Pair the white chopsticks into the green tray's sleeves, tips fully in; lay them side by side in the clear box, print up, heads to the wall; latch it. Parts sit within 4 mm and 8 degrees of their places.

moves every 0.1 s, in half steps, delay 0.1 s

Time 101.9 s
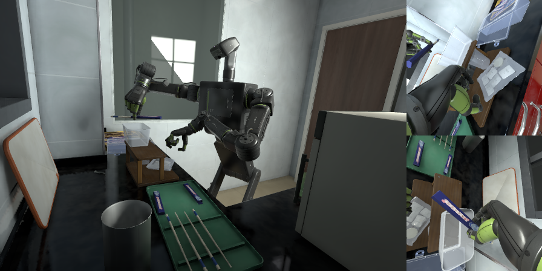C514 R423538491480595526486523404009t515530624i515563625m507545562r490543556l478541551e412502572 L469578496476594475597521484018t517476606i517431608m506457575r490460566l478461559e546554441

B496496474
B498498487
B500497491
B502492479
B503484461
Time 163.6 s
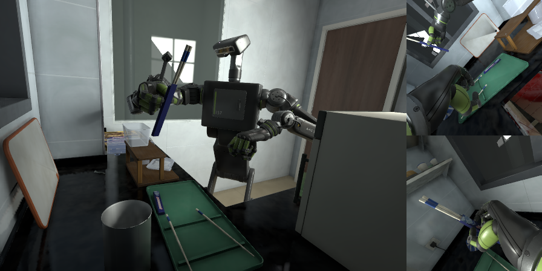C514 R485511372569530434433493426008t517531607i518563608m506545562r489542556l478541551e430524483 L541561422470593480590534525007t518469606i518437608m506457574r490460566l479461559e647546454

B510514549
B508510536
B504506521
hold
hold
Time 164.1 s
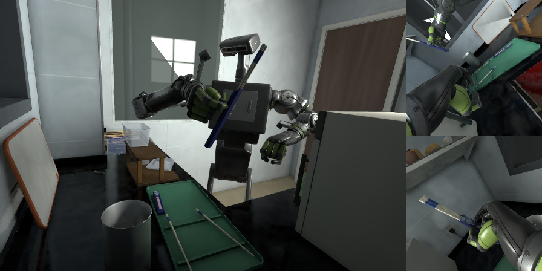C514 R518511357579530447446493416008t517531607i518563608m506545562r489542556l478541551e444524458 L564561416474593476585534540007t518469606i518437608m506457574r490460566l479461559e663546466

hold
hold
hold
hold
hold
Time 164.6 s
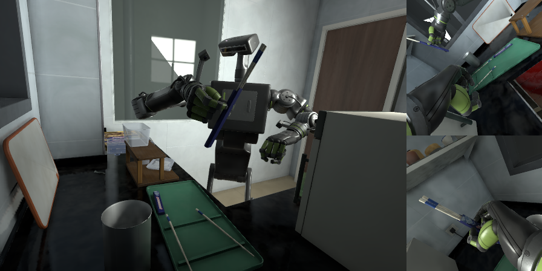C514 R517511357579530447446493416008t517531607i518563608m506545562r489542556l478541551e444524458 L563561416474593475585534540007t518469606i518437608m506457574r490460566l479461559e663546466

hold
hold
hold
R499536506513510513500
R499576510529520523500
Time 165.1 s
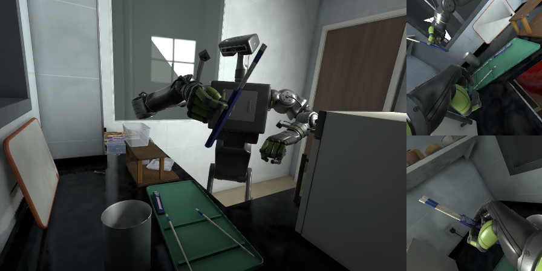C514 R517511358579530447446493416008t517531607i518563608m506545562r489542556l478541551e444524458 L563561416474593475585534540007t518469606i518437608m506457574r490460566l479461559e663546466

R499590512533524527500e518496484
R499590512533524529500e528492477
R499588512533522529500e534494474
R499590510533524529500e541498472
R497590508533524529500e547502471
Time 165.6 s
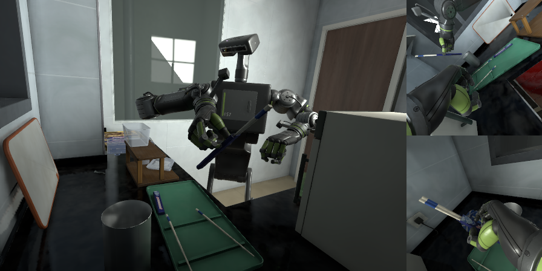C514 R515539360553566447429501430008t517531607i518563608m506545562r489542556l478541551e452523452 L563561416474593475585534540007t518469606i518437608m506457574r490460566l479461559e663546466

R497588508533522527500e553504470
R495590511533522527500e557508472
R493590511535520527500e562510473
R489590511535518523500e560514478
R483590512534518521500e560518482
